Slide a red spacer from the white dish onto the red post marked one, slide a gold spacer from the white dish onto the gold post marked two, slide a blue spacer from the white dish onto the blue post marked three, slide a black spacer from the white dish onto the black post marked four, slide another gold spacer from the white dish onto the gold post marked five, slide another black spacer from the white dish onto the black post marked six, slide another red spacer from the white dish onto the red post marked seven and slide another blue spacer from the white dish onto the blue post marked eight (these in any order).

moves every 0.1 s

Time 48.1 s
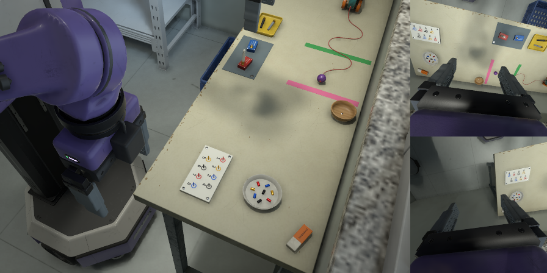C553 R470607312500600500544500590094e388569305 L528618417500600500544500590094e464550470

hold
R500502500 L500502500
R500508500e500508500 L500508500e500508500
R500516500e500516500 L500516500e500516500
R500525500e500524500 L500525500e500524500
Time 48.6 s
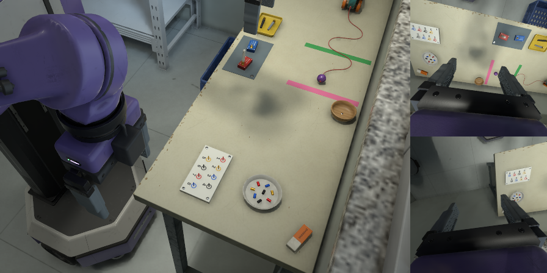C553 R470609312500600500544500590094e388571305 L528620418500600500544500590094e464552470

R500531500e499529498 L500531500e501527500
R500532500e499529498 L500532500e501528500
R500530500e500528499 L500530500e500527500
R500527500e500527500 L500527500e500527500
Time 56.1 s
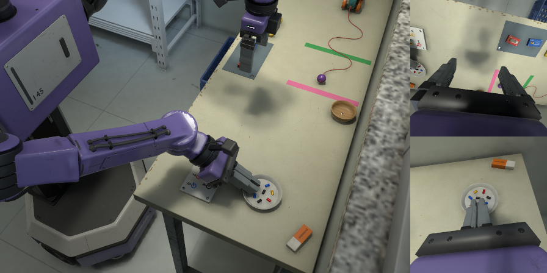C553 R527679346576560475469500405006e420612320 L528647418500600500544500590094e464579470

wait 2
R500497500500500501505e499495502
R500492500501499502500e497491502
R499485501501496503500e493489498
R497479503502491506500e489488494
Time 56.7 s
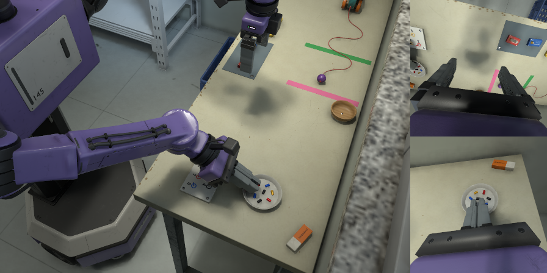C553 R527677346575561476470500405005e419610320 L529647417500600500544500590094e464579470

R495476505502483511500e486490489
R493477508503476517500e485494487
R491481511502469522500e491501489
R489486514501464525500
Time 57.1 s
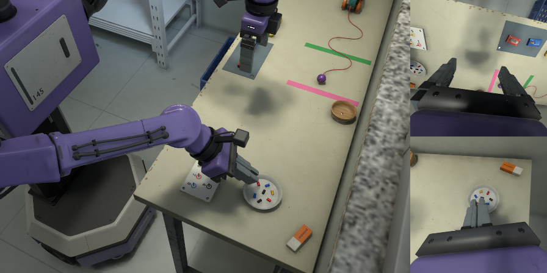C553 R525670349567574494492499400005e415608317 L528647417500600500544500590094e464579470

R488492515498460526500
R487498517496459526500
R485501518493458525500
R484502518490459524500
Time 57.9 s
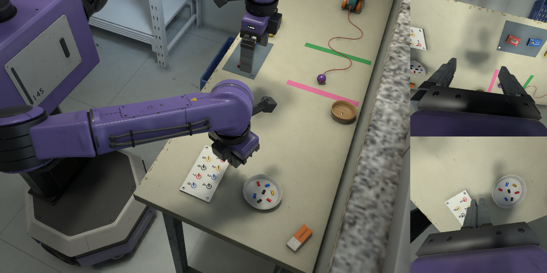C553 R515669359509599511575500434005e428611335 L528647417500600500544500590094e464579470

R481502513477460514500
R481502512475460511500
R481503511474460508500
R481503510473460505500
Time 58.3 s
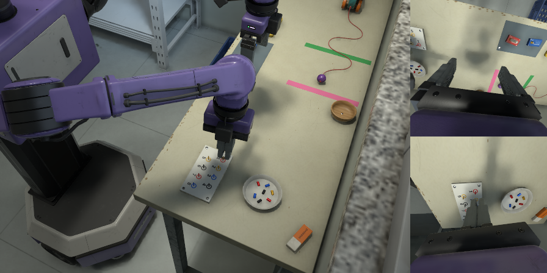C553 R509670364496599484597500474005e431608347 L529647418500600500544500590094e464579470

R481505509473460502500
R481506509473461500500
R483508508476464498500
R485509507480469496500
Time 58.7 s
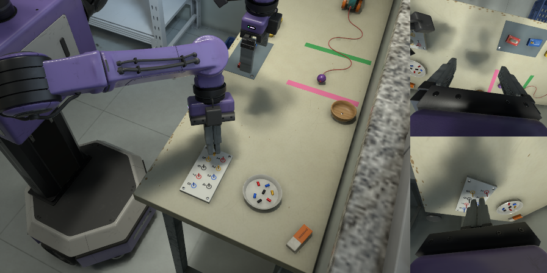C553 R503672367509589455598500520005e428600351 L528647418500600500544500590094e464579470

R489509505486478496500
R493508503491485497500
R496506501
R499505500
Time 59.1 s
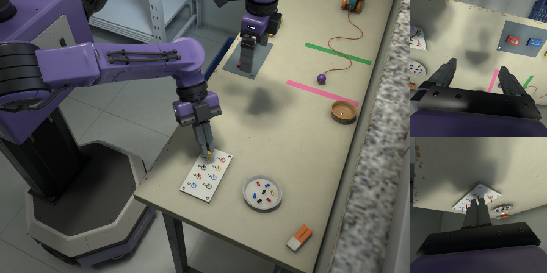C553 R500675368522582447592501540005e426596352 L528647417500600500544500590094e464579470

hold
hold
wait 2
R499501501
R499502502
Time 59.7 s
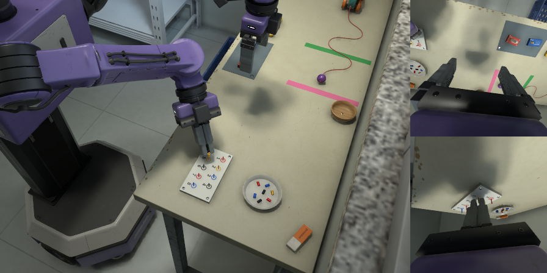C553 R500676368523582447592501540005e426597352 L528647417500600500544500590094e464579470

R499503502
R499505502
R500506501
R500507500
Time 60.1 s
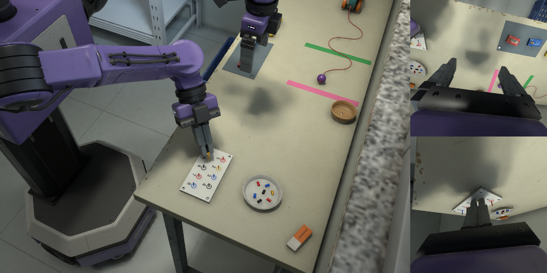C553 R500677369522582447592501540005e426597352 L528647418500600500544500590094e464579470

R500505500
R500503500
hold
hold
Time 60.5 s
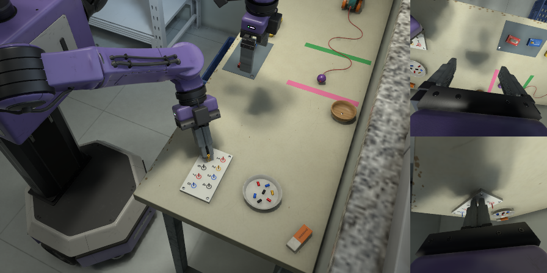C553 R500679369522582447592501540005e427598352 L528647417500600500544500590094e464579470

hold
R500500500500500500515
R500500500500500500506
hold
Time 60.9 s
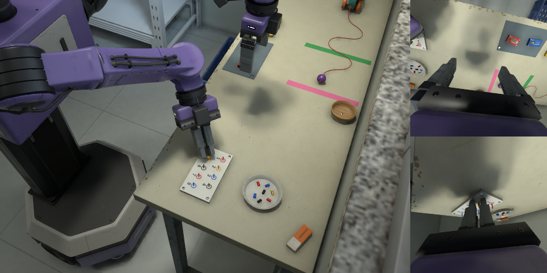C553 R500679369522582447592501540011e427598352 L528647417500600500544500590094e464579470

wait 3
R500498500
R500495499501500500500
R502491497504503501500
R506487494509506503500
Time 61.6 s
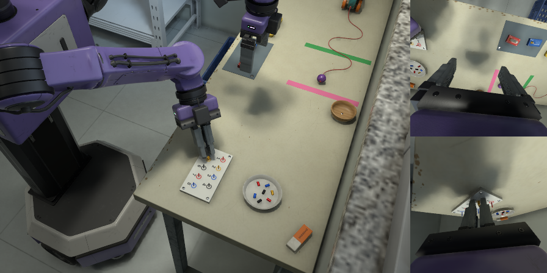C553 R500677368522583448592501540011e427598351 L528647418500600500544500590094e464579470

R512484488517511506500
R517483482526516509500
R522485477534521509500
R525488473540524508500
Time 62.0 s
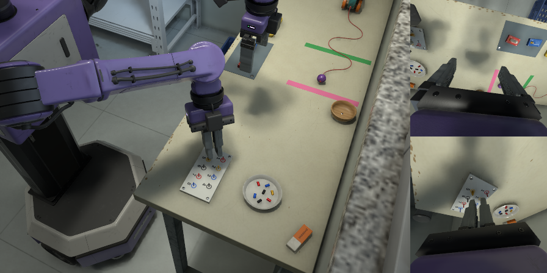C553 R505672364508594468597500524011e427602344 L528647418500600500544500590094e464579470

R527491470543525506500
R528493469544526503500
R528495468544526499500
R528496467544526496500
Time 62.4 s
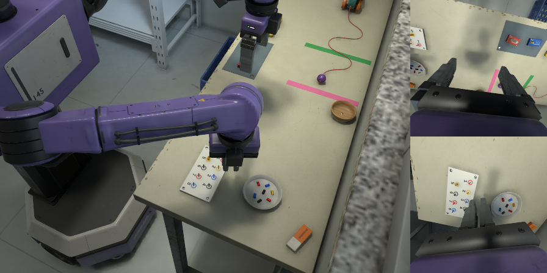C553 R514669354501599517600500495011e430615335 L529647417500600500544500590094e464579470

R527498466544526492500
R527501466542525490500
R524504468538523488500
R521507472532520488500
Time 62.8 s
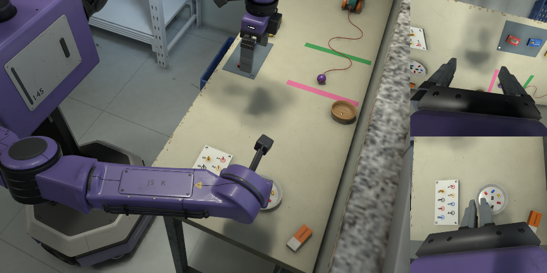C553 R523669343521579558594500466011e429628326 L528647417500600500544500590094e464579470

R516509479523516490500
R510509487515511493500
R506508494508506495500
R503506498
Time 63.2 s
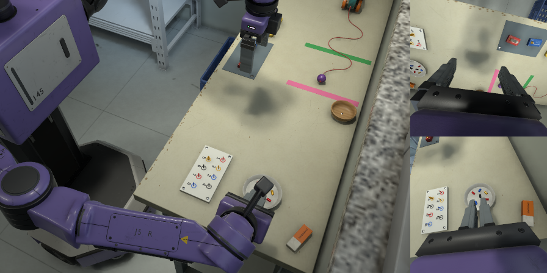C553 R527672337537562569588500453011e425635320 L528647417500600500544500590094e464579470

hold
hold
R500500500500500500500
hold
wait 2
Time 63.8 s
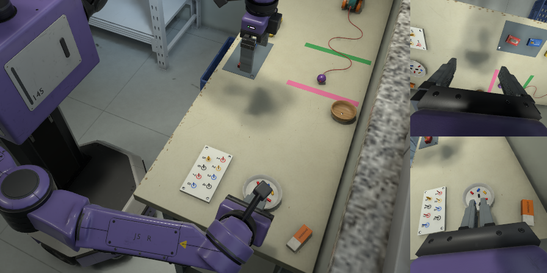C553 R527673337538561569588499452011e425636319 L528647417500600500544500590094e464579470

R503501507
R506501513
R509502519
R510503520
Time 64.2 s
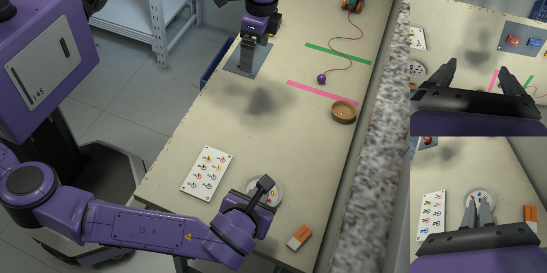C553 R529673341538561570588499452011e426637321 L528647417500600500544500590094e464579470

R510507519501501501500
R509510517
R506512513
R504512507
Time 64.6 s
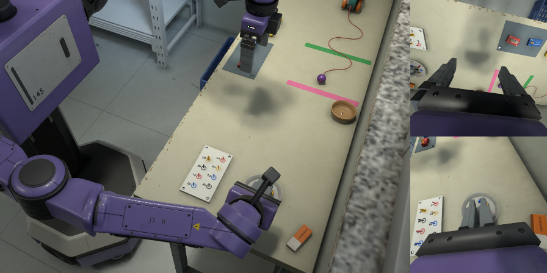C553 R532677346538561570588501452011e429638326 L529647417500600500544500590094e464579470

R502510504
R501508501
hold
hold
hold
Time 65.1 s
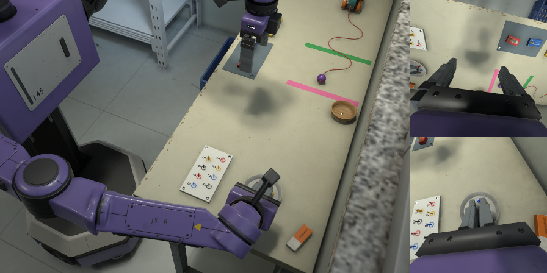C553 R532679347538560570587501452011e429640327 L528647418500600500544500590094e464579470

R500501500499500500495
hold
hold
hold
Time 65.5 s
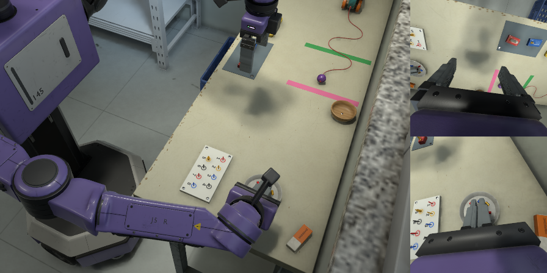C553 R532679347538561569587500452006e429640327 L528647418500600500544500590094e464579470

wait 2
R500497500500500500505
R499491500499499501500
R497484501496498502500
R494479502491495504500
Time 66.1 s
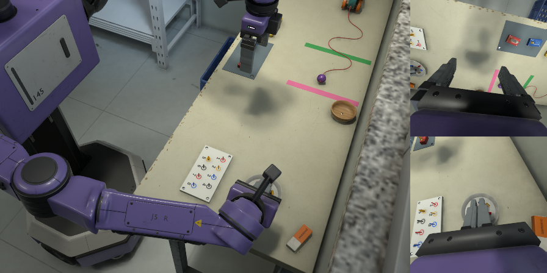C553 R532676347537563568588500453005e429638327 L529647417500600500544500590094e464579470

R489477503483491508500
R484478504475487511500
R479483506468484513500
R475488506462482513500
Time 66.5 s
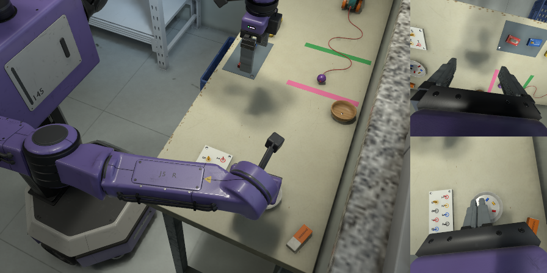C553 R527670348519583552594500466005e434630337 L529647418500600500544500590094e464579470

R472494506459480511500
R471499504458478510500
R470503502459477507500e488458499
R470505501459475504500e486455500
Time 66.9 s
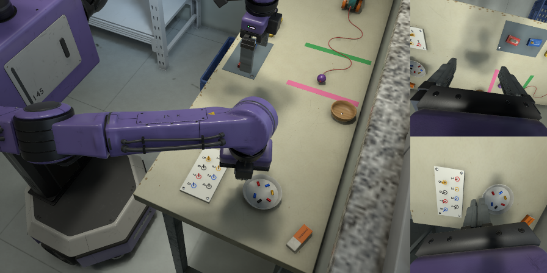C553 R518669350502599510600499491005e433619341 L528647417500600500544500590094e464579470

R470505501460474500500
R469505500461472498500
R470506500464470494500
R471507500467469492500
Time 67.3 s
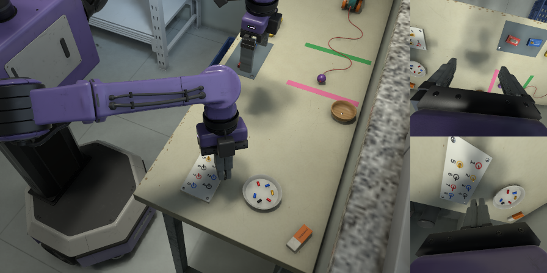C553 R508671350509594467597499524005e427603340 L528647418500600500544500590094e464579470

R473509500473470491500
R476510500479472492500
R482511501486478494500
R489510501492485496500
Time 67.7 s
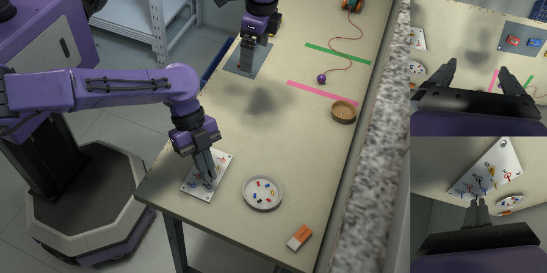C553 R501674350530582452585499552005e419594338 L528647417500600500544500590094e464579470

R494508501496492498500
R498506500
hold
hold
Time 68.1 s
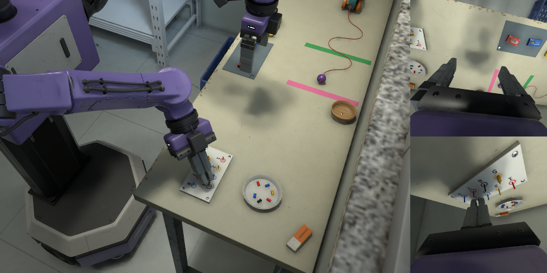C553 R500676350533581451583500556005e418593337 L528647418500600500544500590094e464579470

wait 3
R500501501
R500503501
R500504501
R500505500
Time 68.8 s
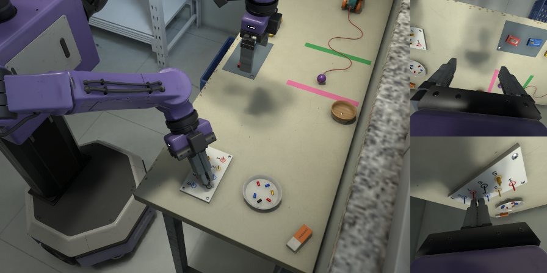C553 R500677350533581451583500556005e419593337 L528647417500600500544500590094e464579470

R500505500
hold
hold
R500501500
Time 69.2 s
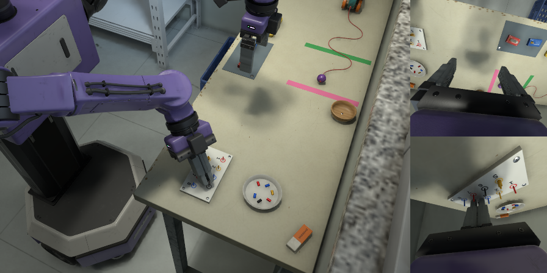C553 R500678350533581451583500556005e419594337 L528647417500600500544500590094e464579470

hold
hold
R500500500500500500515
R500500500500500500506
hold
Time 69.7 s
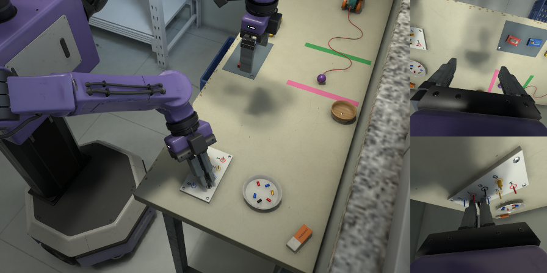C553 R500678350533581451583500556011e419594337 L528647417500600500544500590094e464579470

hold
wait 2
R499497500 L500500498500499501460
R499493500 L500501495501496502460
R500487500 L499504487502490505460
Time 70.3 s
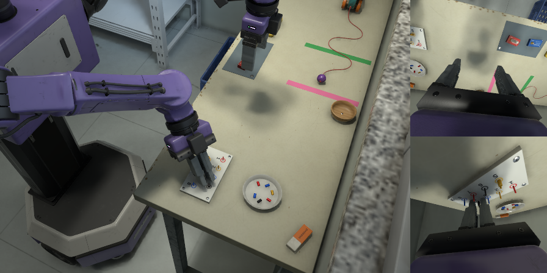C553 R500678350533581451583500556011e419594337 L528647417499600500542501591061e464579469

R499483499 L499507478504483509460
R497477496501500501500 L499510466504475515460
R492473491 L499513457504468519488
R485469483503500502500 L499515450502463522500
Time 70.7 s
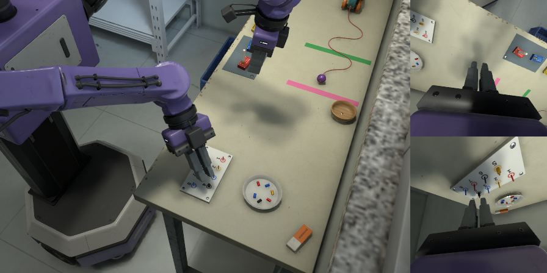C553 R499671349533581452583500556011e416591336 L528649408484599502518501598011e470587456

R478467475504500503500 L499516447500461523500
R472465468505500504500 L500516446497460523500
R468466464505500504500 L500516446495460523500
R465467462506500504500 L501517448491460523500e519581471
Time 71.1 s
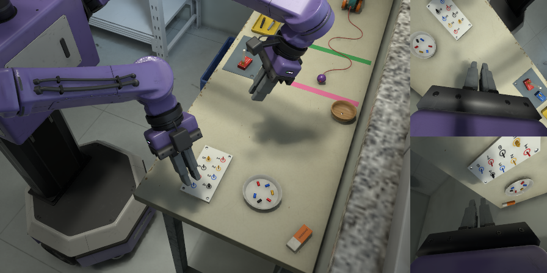C553 R491660340530585456582500557011e404585327 L528654390461591489473500596011e480609443

R464467461506500504500 L502517449489460522500e511562484
R464467461506501505500 L502517449486460521500e508519505
R464467461506501505500 L503516450484459520500e505484521
R464467461506501505500 L505518451481459517500
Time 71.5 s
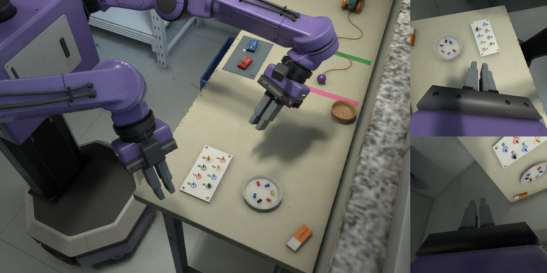C553 R479649327527589462582499557011e387583318 L527660373451576457434500575011e483621441

R464467461506500505500 L506521453480459514500
R465467460506500505500 L506523458481462510500
R465467460506500505500e463508485 L506524465483466508500
R465467461505500505500e467515481 L505521476487475505500
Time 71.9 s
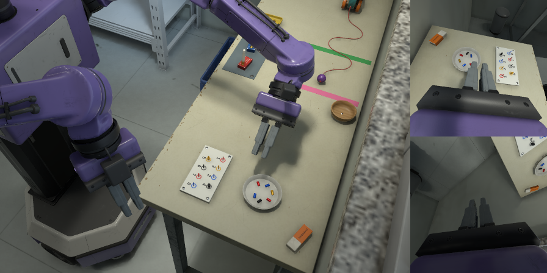C553 R467638314523592469582499557011e373585312 L529667358466557425409500540011e483612448

R465467461505501505500e472521478 L503518485492483502500
R465468461505501505500e476520482 L502513492496491500500
R466469461506501505500e479516487 L501509496498495500500
R470473466505500505500e484512491
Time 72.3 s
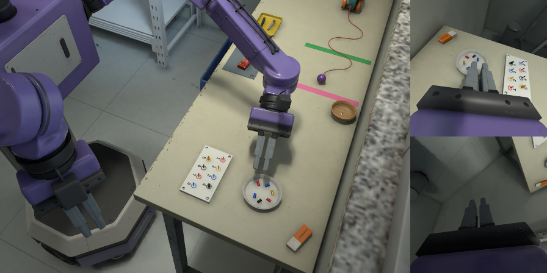C553 R455627302518595475582499557011e364592306 L529672354477550417404500527011e484611450

R475477473504500504500 L500502501
R483484482
R490491489501501502500
R496496494
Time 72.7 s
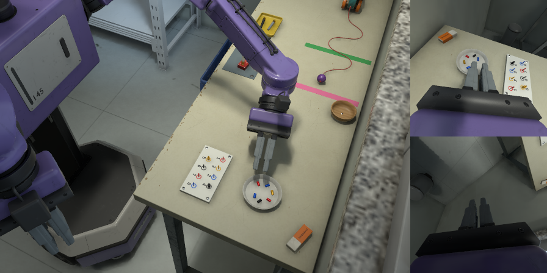C553 R448621295515597479582499557011e360593304 L529673354478550416403500526011e484611450

hold
hold
hold
hold
L498500493
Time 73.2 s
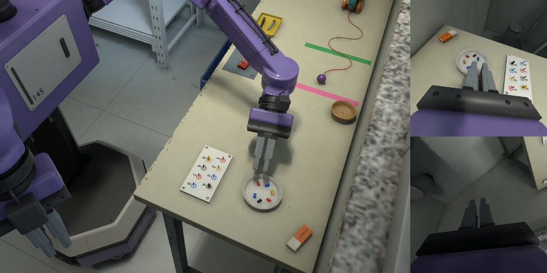C553 R448620294514597479583500556011e360593305 L529673354478550416403500526011e484611450

L496501485500501500500
L494502477500502500500
L494503474
L494505475
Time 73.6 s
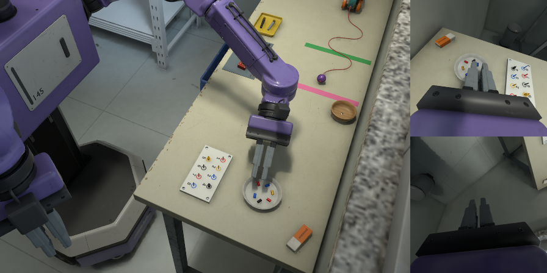C553 R448620294514597479583500556011e360593305 L528673348476550417404500527011e483614446

L494508478500501500500
L496511484
L497513490
L499512495
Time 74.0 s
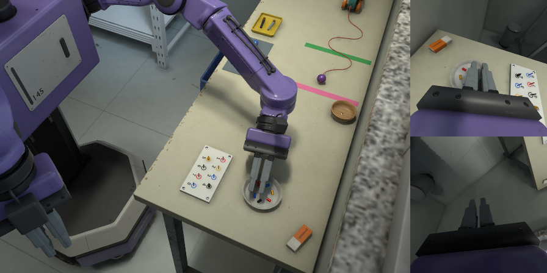C553 R448620294514597479583500556011e360593305 L526677342475550417404500528011e483619441

L500508498
L500505499
hold
hold
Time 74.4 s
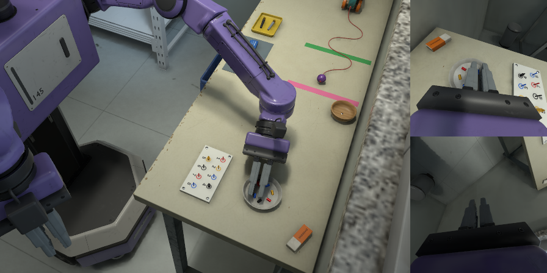C553 R448620294514597479583500556011e360593305 L526679341476550417404500528011e483621441

hold
R500500500 L500501500500500500496
hold
hold
hold
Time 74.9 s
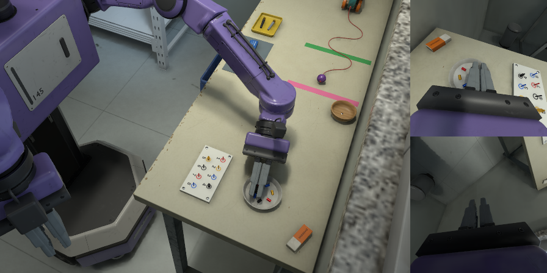C553 R448620294514597479583500556011e360593305 L526679341476550417404500528006e483621441

hold
L500501501500500500497
hold
hold
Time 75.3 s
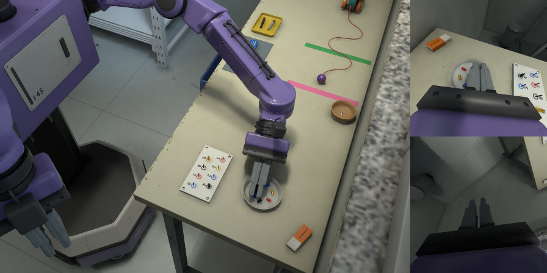C553 R448620294514597479583500556011e360593305 L526679341476549416404500528005e483621441

L500501501501500500508
hold
hold
L500501500500500500500
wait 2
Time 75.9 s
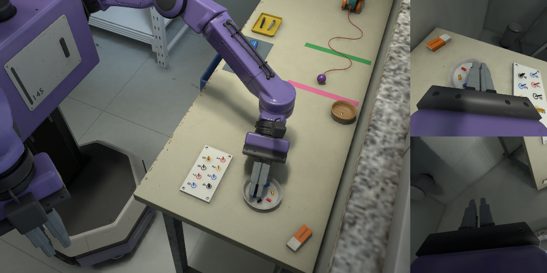C553 R448620294514597479583500556011e360593305 L526679341476550417404500528006e483620441

hold
L500497500500500500505
L499492501501501500500
L496483502505502499500
L490477504510504497500
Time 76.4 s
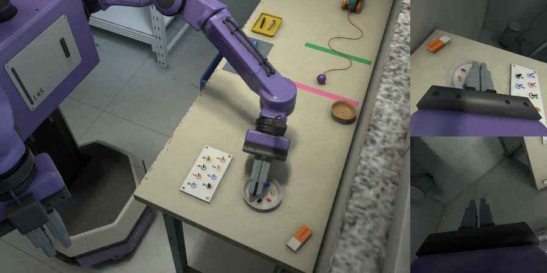C553 R448620294514597479583500556011e360593305 L526676341475552418404500529005e482619441

L482472507519507493500
L474472510528511490500
L470477513535515486500
L468484514538519483500
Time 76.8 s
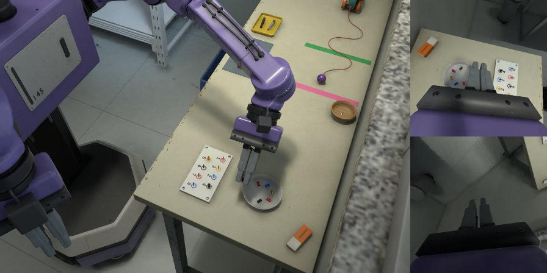C553 R448620294514597479583500556011e360593305 L517667345474577441409501542005e475607436

L468491514538523480500
L470497514536526477500e472499469
L473501514532530476500e478500478
L477503514528533476500e483498486
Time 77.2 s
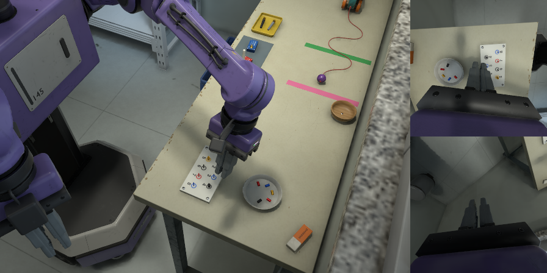C553 R448620294514597479583500556011e360593305 L507666349486597482426501568005e465605426

L481504513523536475500e486490493
L484506511519539475500e488484501
L488509509516539473500e491479508
L491512507513537471500e494479511
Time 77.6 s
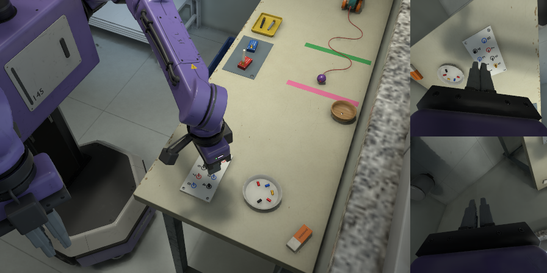C553 R448620294514597479583500556011e360593305 L502669353513599505462501592005e461601425

L495514504510532471500e495481511
L498515502507526472500e496486508
L499514500504518478500e497492504
L500512500502511485500e499497502
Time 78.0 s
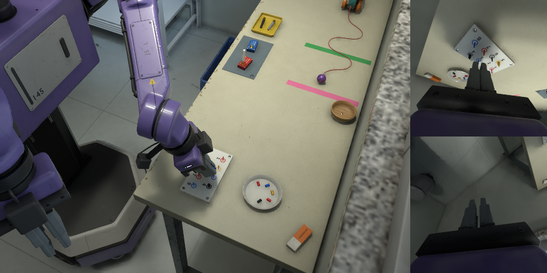C553 R448620294514597479583500556011e360593305 L501674354543590504489500599005e459596428

L500508500501506492500e502501501
L501506500e504503501
Le504503501
hold
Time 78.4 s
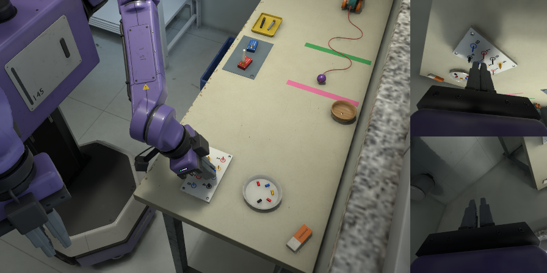C553 R448620294514597479583500556011e360593305 L502676354548588503493500600005e460596428

hold
hold
L499501501
L499502501
L499504500
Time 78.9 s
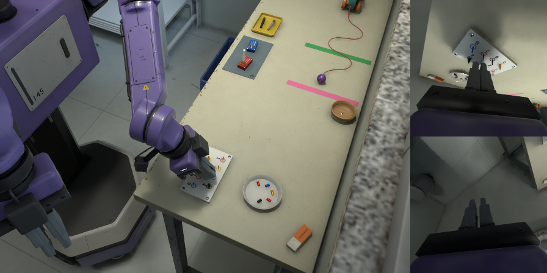C553 R448620294514597479583500556011e360593305 L501676354548588503493500600005e460596428

L499505500
L499507500
L500507500
L500506500
